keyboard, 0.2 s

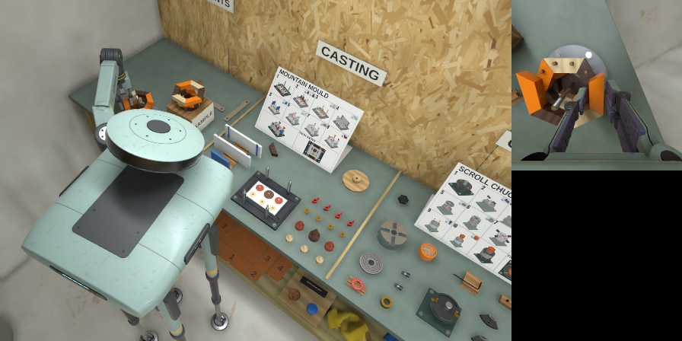R -522 1219 1250, 0 100 0, -93 0 -37, 31. Base. Camera 1318, 4 81 59, 100 -5 0

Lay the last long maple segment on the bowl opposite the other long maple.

> d2 r25 s2
